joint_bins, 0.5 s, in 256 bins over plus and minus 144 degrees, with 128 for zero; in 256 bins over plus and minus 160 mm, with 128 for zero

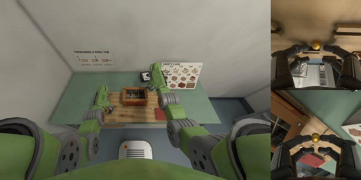R joints -4 29 32 28 140 114 -163, 619 -167 142, -6 -5 -100, 64 -76 0, 18, tips 19 -18 130, 18 17 130, -18 13 128, -18 -12 128. L joints 10 10 35 28 130 127 -144, 408 276 25, -49 0 -87, 1 -100 0, 33, tips 18 25 131, 18 -24 131, -18 -25 131, -18 25 131. Torso joints 842. Base. Head 0 56. Camera 106 1 877, 56 0 -83, 0 -100 0

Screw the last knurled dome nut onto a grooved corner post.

128 129 127 128 128 128 128 7 128 128 128 128 128 128 128 128 128 128 128 128 128 130 126 128 129 126 129 39 128 121 128 128 136 128 128 137 128 128 119 128 128 128 128 128 128 128
